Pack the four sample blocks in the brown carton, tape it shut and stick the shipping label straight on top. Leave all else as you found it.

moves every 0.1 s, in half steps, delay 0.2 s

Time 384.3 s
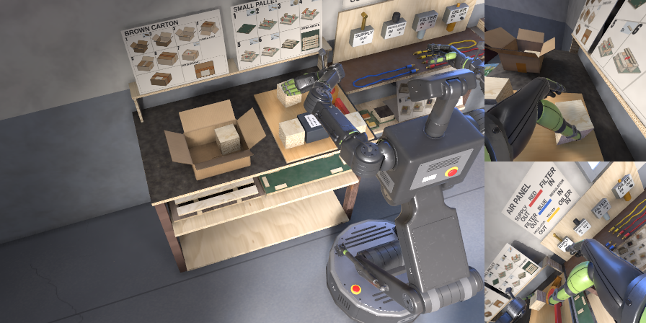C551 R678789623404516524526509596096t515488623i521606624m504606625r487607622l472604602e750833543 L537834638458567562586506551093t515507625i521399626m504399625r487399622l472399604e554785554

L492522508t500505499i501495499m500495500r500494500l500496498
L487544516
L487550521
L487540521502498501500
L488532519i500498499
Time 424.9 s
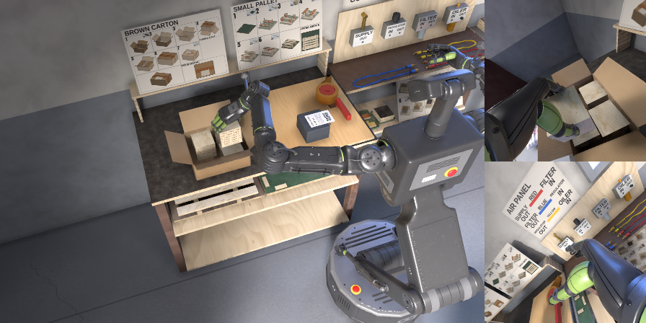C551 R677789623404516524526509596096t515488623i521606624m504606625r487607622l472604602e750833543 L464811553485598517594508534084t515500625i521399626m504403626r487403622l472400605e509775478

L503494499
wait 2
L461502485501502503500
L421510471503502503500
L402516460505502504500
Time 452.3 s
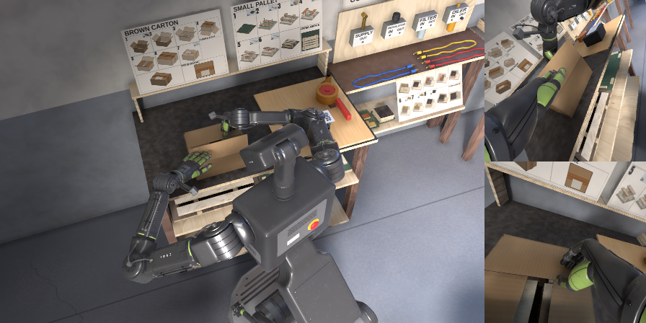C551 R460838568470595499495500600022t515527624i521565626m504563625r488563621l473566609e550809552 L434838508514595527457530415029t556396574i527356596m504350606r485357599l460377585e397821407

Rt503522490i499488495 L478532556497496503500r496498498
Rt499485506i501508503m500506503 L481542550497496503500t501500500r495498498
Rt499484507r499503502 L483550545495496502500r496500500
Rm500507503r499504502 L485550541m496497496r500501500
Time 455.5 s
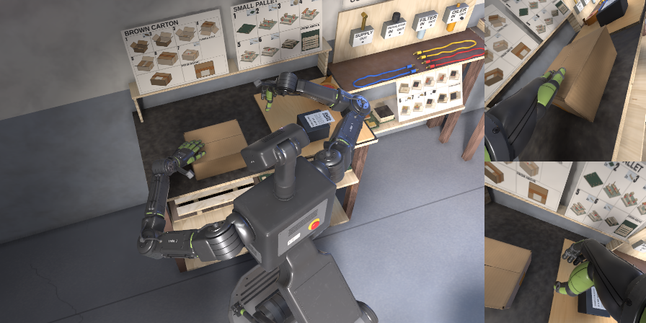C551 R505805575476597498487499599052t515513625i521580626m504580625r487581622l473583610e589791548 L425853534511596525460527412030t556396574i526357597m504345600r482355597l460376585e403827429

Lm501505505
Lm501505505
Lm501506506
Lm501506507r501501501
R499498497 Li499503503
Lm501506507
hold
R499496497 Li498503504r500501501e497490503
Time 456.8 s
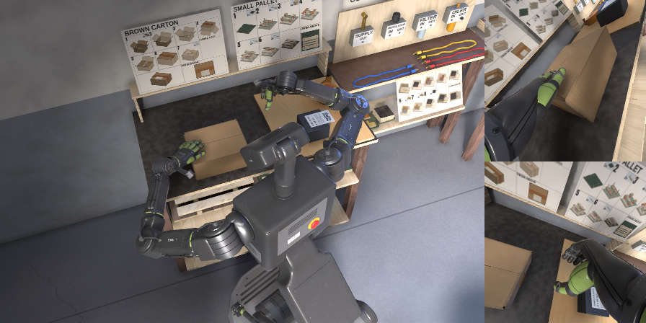C551 R505803576477597498487499599052t515513625i521580626m504580625r487581622l473583610e588790548 L425853535511596525460527412029t556396574i527357598m505347601r483356598l460376585e403825429

R499460497e500462500 Lm500505506r500502502e509474499
R501460498e500462500 Lr500503504e508474501
R501462498e500464500 Lr500502503e510476502
R501464498e500466500 Lr500501501e509478504
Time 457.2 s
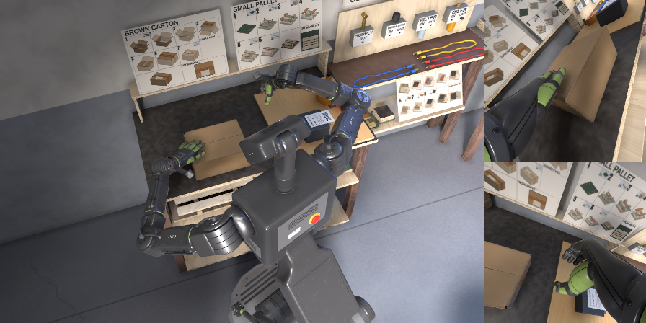C551 R505796575477597498487499599052t515513625i521580626m504580625r487581622l473583610e588783548 L425853534511596525460527412029t556396574i527357597m505346601r483355598l460376585e405820428

R499470497e500470500 L500508496i499501502r500503503e507480503
R499478497e500478500 Lm500505506r499499498e505484504
R499484497e500486500 Li498501501r499498497
Lm499504505r499498496
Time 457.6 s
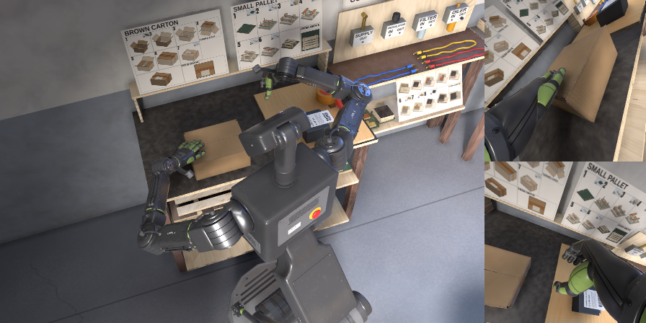C551 R505788575477597498487499599052t515513625i521580626m504580625r487581622l473583610e588775548 L425853535511596525460527413029t556396574i527357597m505347602r483357600l460376585e407816428

Li499501501m499504504r499498496
Lm499505505r499498496
Li499502502m499506506r499498496
Li499503503m499504504r499498495
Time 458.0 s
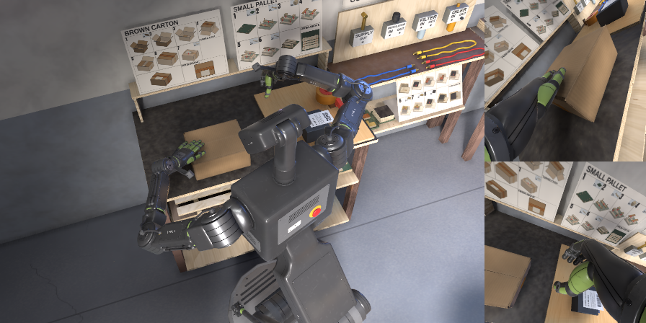C551 R505786575477597498487499599052t515513625i521580626m504580625r487581622l473583610e588774548 L425853534511596525460528413030t556396574i526356596m505347602r483356599l460376585e407815428

R500498500 Li500502502r500500499
R500500504498502499500 Lr500500499
R506506516496506498500 Li500502502m499503503
R511514531494514498500e500494500 Lm499503502
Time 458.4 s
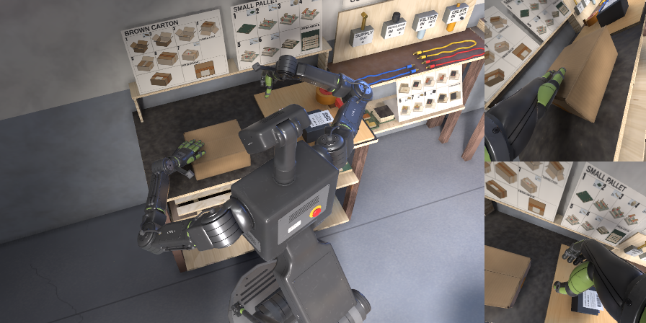C551 R505786576477597498487499599052t515513625i521580626m504580625r487581622l473583610e588774548 L425853535511596526460528413029t556396574i526356597m505348604r482355597l460376585e407815428

R521522548491522496500e500488500 Lm499503502
R532528563487530495500e504486500 Lm499503501
R544536575487538495500e504486500 Lm498502500
R560542584488544493500e503490499 Lm498501499
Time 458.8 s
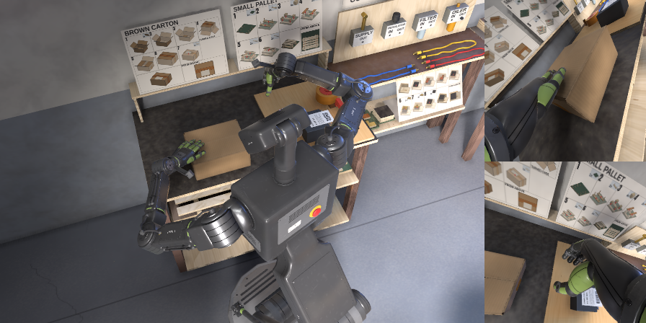C551 R507790582478597495497504600052t515513625i521580626m504580625r487581622l473583610e588773548 L425853535511596526460528413029t556396574i527356596m505348604r482355597l460376585e407814428

R577546589486548492500e504486500 Li500503503m498503501r500501501
R595552593489554491500e504484500 Li500503504m499503503
R614550590492558488500e504486500 Lm499503504
R629544581495558487500e505482498 Lr501501502e498494504
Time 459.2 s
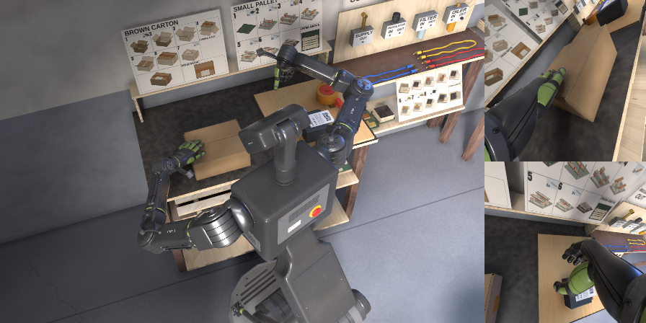C551 R520799600481598491528514595052t515513625i521580626m504580625r487581622l473583610e589770548 L425854535511596524460527412030t556396574i527356596m504346599r482355597l460376585e407814428

R641540571497558486500e506484496 Lm499504505r501502502
R648532561500558485500e504488495 Lr501501502
R647522548503556484500e504484495 Lm499504505
R638514533504550484500e503488499 Lm499504505
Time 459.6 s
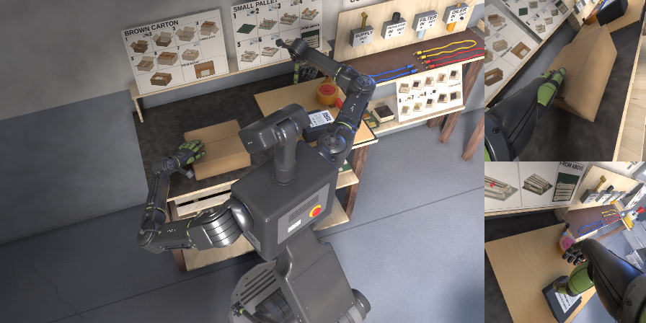C551 R548810618486599492566515573052t515513625i521580626m504580625r487581622l473583610e590766547 L425854534511596525460527412030t556396574i527356596m504346599r482355597l460376585e407814428

R624506520504542486500e503490497
R606500511505534487500e505494498 Lm499503504r500502502
R585496506505528489500e504498495 Li500503503
R556496500503518493500e499496502 Lm499504505
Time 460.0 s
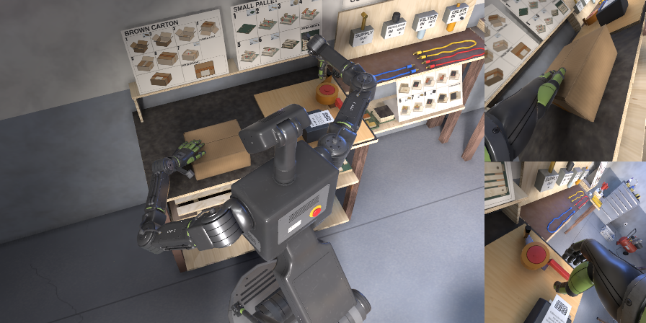C551 R578814626495600497590506544052t515513625i521580626m504580625r487581622l473583610e591764546 L425854534511596525460527412030t556396574i527356597m504346600r482355597l460376585e407814428

R527496498502510496500 Li500503503m499505506r500501501
R508496497
hold
Lm499505506
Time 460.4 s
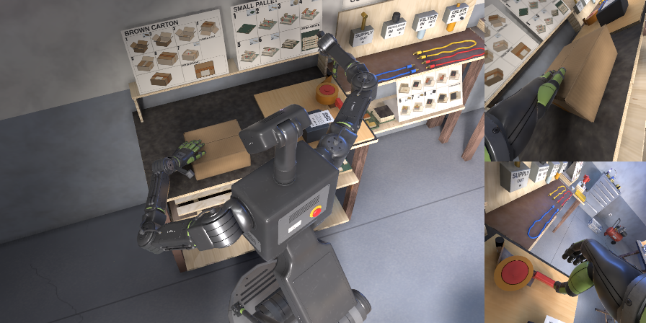C551 R592814627499600500595501530052t515513625i521580626m504580625r487581622l473583610e592763546 L425854535511596525460527412030t556396574i527357597m504346601r482355598l460376585e407815428

Lm499506506
R499512497 L500508496493500501500
R499548497 L500514496490500502500m499506506
R499580497 L500518496488500503500
R498594499 Lm499506507
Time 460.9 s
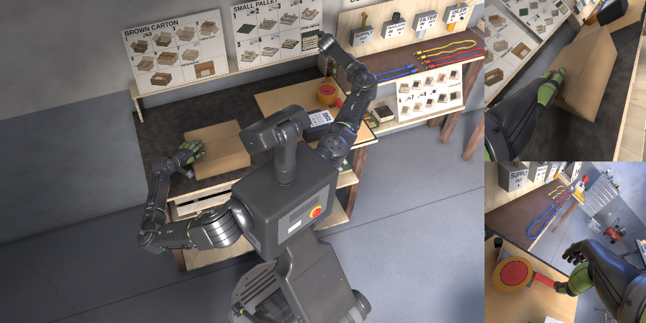C551 R592815627500600500595500530052t515513625i521580626m504580625r487581622l473583610e592763546 L425853535511596525460527412030t556396574i527357597m504346601r482355598l460376585e407814428

R498594499
R498594499 Lm499507508
R498578499 Lm499508509
R498540499
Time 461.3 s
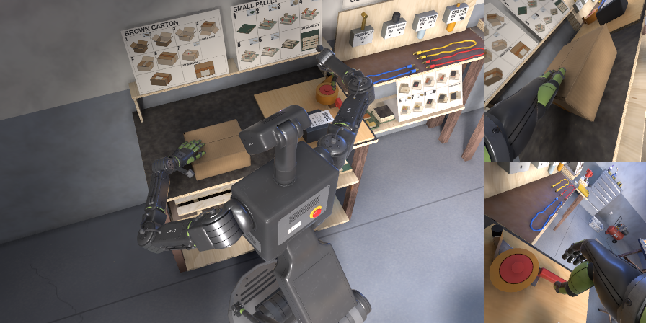C551 R592834627500600500595500530052t515513625i521580626m504580625r487581622l473583610e590769547 L425854535510597524460526412031t556396574i527356596m505345600r482355597l460376585e407814428

R498508499 Lm498509510r500502502
hold
Li500504504
Lr500502502
Lm498510510
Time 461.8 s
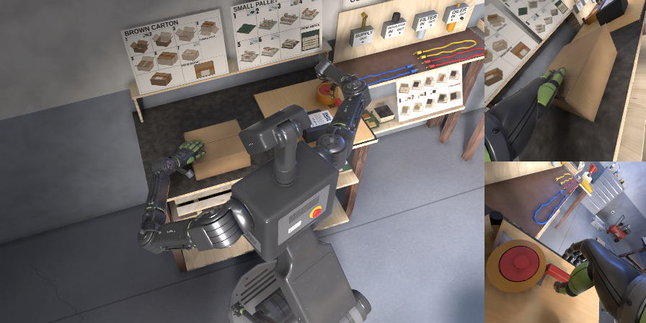C551 R592845627500600500595500530052t515513625i521580626m504580625r487581622l473583610e588773548 L424854535510596524460526412031t556396574i527356596m505345600r483355597l460376585e407814428

R498496499 Li499504505
Lr500502502
Lm498510510
Lr500502503
Lm499510510r500502503
R498500499 Li500503504r500502502
R503522497 L501518494m499510510r500501501
R510552496500498500500 Li500502503
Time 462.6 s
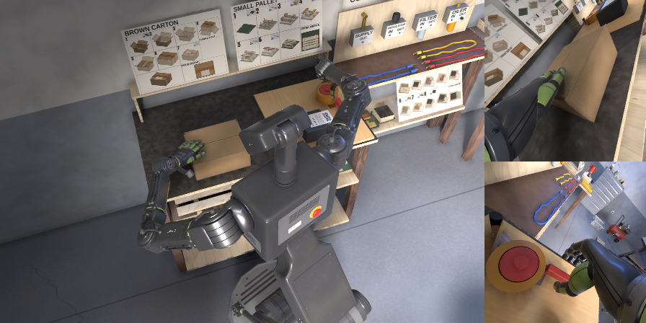C551 R592845627500600500595500530052t515513625i521580626m504580625r487581622l473583610e588773548 L425853535511596525460527412030t556396574i527357597m504346601r482356598l460376585e407814428

R511562494 Li499506506m499510511
R506558496 Li499507507
R502550496 Li500503502
R501542498 Li500501500m499509509r499500500
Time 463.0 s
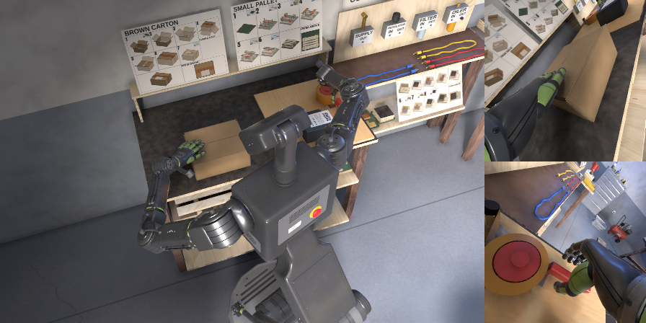C551 R594854626500600500595500531052t515513625i521580626m504580625r487581622l473583610e586777548 L425853535511596525460527412030t556396574i527357598m504346601r482355598l460376585e407814428

R498526499 Li500501500r500499499
Li500501500
Li500501499m499508508
R498504499500498500500m500501500
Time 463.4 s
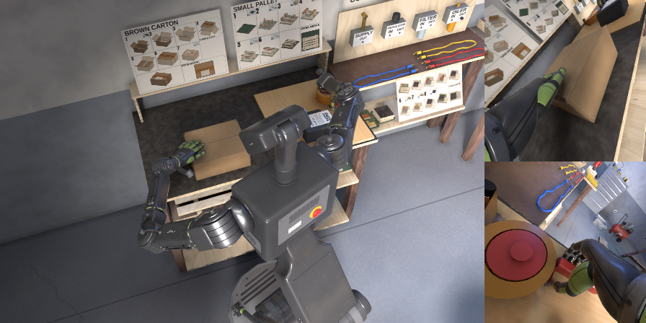C551 R595862626500600500595500531052t515513625i521580625m504579625r487581622l473583610e583782549 L425853535511596525460527412029t556396574i527358599m504347602r482356598l460376585e407814428

Li500505503
Li500504502m499510510
Rt501505500i500496500m500495500r500496500l500496500
Rt502518500i500489501m500489502r499488501l499483501 Li500502502m499511511
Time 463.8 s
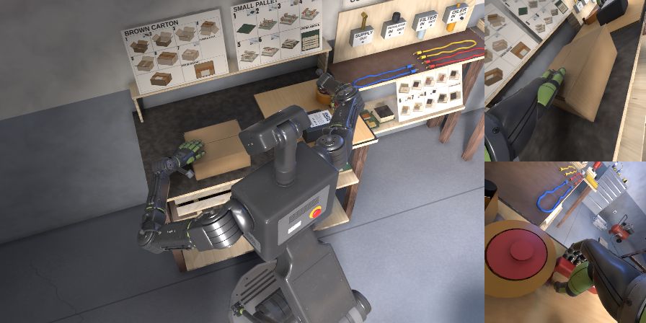C551 R595862626500600501595499532052t515513625i521580625m504580625r487581622l473583610e583782549 L425854535511596524460526412030t556396574i527357596m504345600r482354597l460376585e407814428

Rr499482496l499483500 Li500501502r500501501
Rt501510500i500493500m500497501r500482495l500483499 Li500502503m499512512
Rt501507499i500495499m500502501r502483494l504485497
Rt501508499i500497500m500497500r502484492l505485496 Li500503504
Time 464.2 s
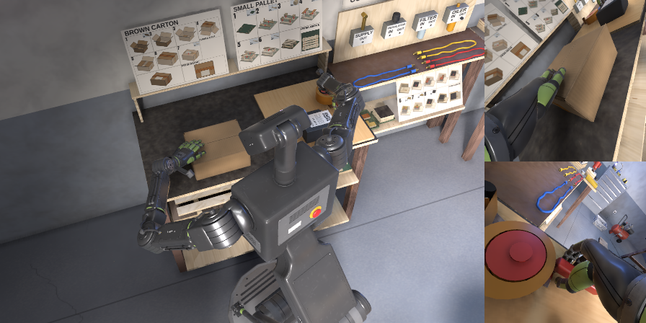C551 R595862626501600501595499531032t516526625i521572626m504573626r486569621l472568610e583782549 L425854535510596524460526412030t556396574i527357595m504345600r482354597l460376585e407814429

Ri500498500r502485492l505486495 Lr500501501
Rm500495500r502485491l505487494 Li500503504m499512512
Rt500509498m500497500r502486490l505487492 Lr500502502
Rm500499500r502487489l505488491 Li500503504m499513513
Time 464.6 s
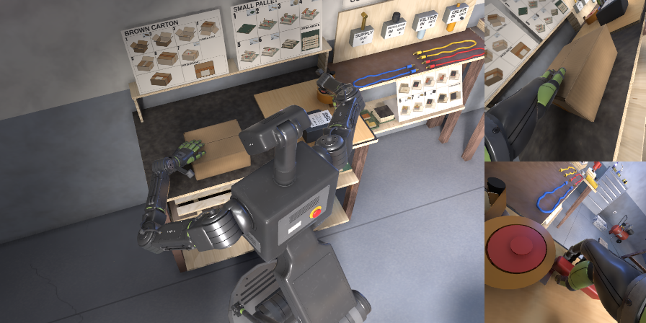C551 R595862626501600501595499532028t518527626i521568626m504572626r488553614l476550606e583782549 L425854535510596524460526412030t556396574i527357596m504346601r482355597l460376585e407814429

Rt497506499i500496500m500501501r501487489l504489491
Li500503504
Rr502488488
R496504498r502489488l502497497 Li500502503
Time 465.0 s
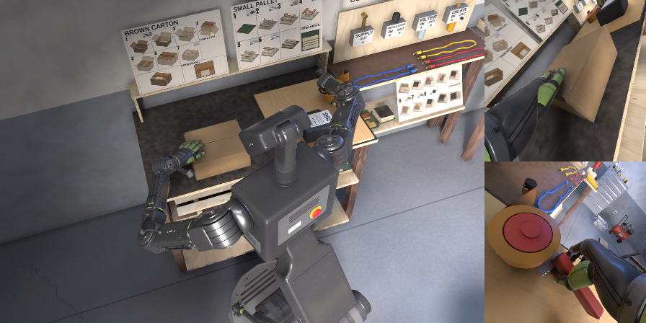C551 R595862626500600501595499532027t520527625i521568626m504570626r489543608l481537598e583782549 L425853535510596524460527412029t556396574i527357597m504346601r482355598l460376585e407814429

R496488498l502498498 Li500502502
R496466498t495510498r502491490 Li500502502m499513513
R501442498t495511498i500495499l501500500 Li500502502
R499428497r502492492
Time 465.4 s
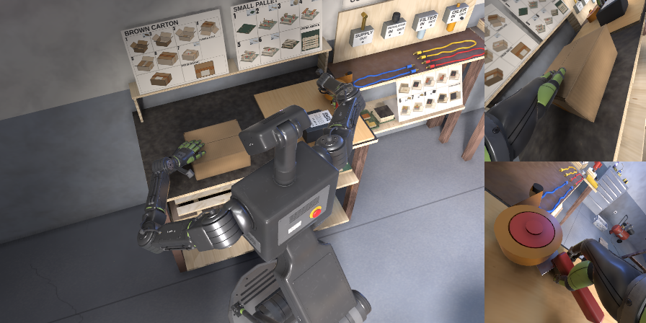C551 R594862626500600500595500532028t521525626i521567626m504571627r490539605l482533595e584781549 L425853535511596524460527412030t556396574i527357597m504346601r482356598l460376585e407814428

R498420499 Li500501502
R498418499
R499418497
R501418498i500495499 Li500501501
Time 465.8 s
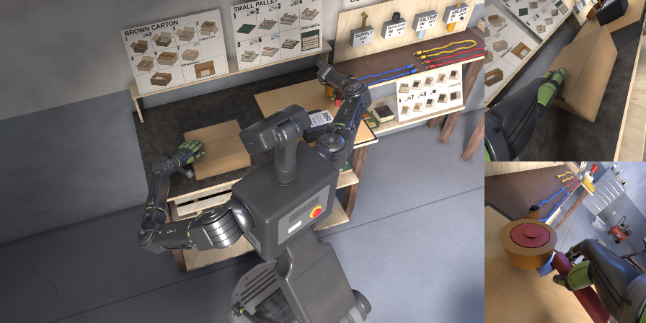C551 R594848626500600500595500532029t521524626i521566626m504571627r490538603l482533595e589775547 L425853535511596525460527412030t556396574i527357597m504346602r483356598l460376585e407814428

R498442499i500493499 Li500502502
Ri500492499 Li500501501m498514513
R498494499t495514497r501495496 Li500501500
Lr499500501
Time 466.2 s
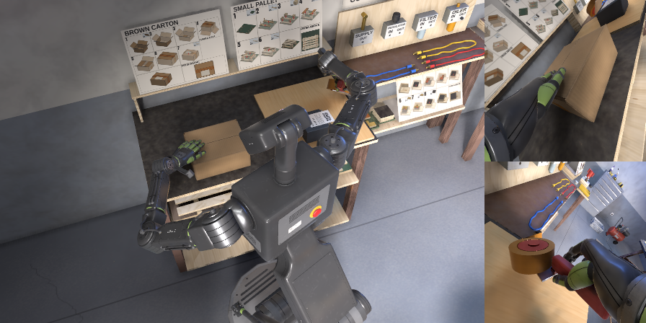C551 R595833626500600500595500532029t521523626i520564626m504571627r490537601l482533594e593770546 L425853535510596525460527412030t556396574i527356597m504346602r483356598l460376585e407814428

Li500502502
hold
Rt496522496i501496498m500495498r500495492l499504500
Rt500538487i500483494m500485496r501490487l502497495 Lr501504504
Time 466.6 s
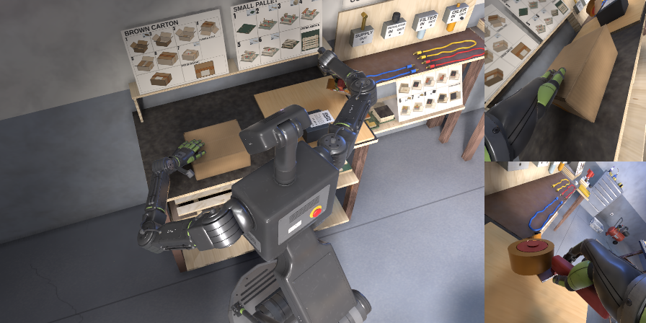C551 R595833626500600499595500532029t521523626i520564627m504571627r490537601l482533594e593770546 L425853535510596525460527412030t556396574i527356596m504347602r482355598l460376585e407814428

Rt500537488m501483493l503495492 Lr500501500
Rt499535488m501483491l503494491 Li500503503r501503502
Rt496533489m501484490r501491491l503496492 Lr500500499
Rm500486489l503495490
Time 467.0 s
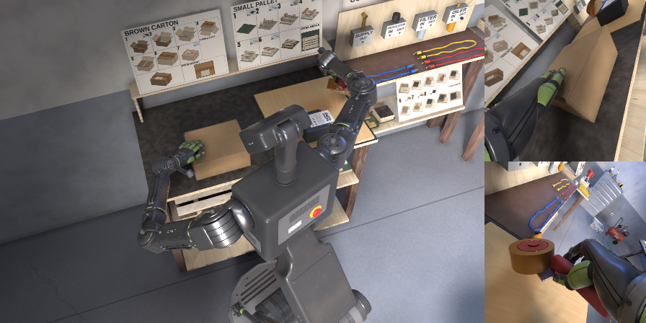C551 R595833626500600499595500532020t523526626i521565627m504558623r490537599l483531590e593770546 L425853535510596525460527412030t556396574i527356596m504347602r482356598l460376585e407814428

Rm501486489r501492492l504494489 Li499503504m499513512r500500501
Rt494533489r501493493l505494488 Lr500499500
R498496499504500502500t493532489l506495488
Rt493532490m500488491 Li500502503
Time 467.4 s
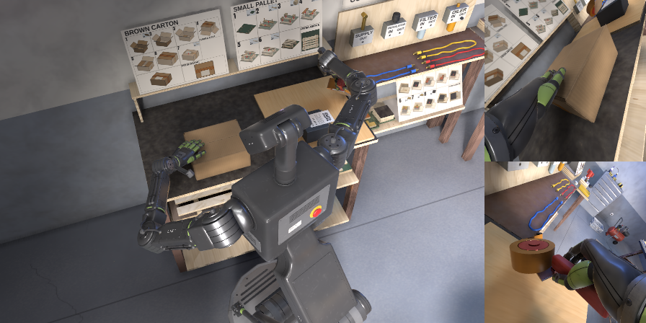C551 R595833626500600500595500531016t524526626i521564626m505549617r490535598l482527585e593770546 L425853535510596525460527412030t556396574i527357596m504347602r482355597l460376585e407814428

hold
Li500503503
L501518494i500505506
Li500505504m499514513
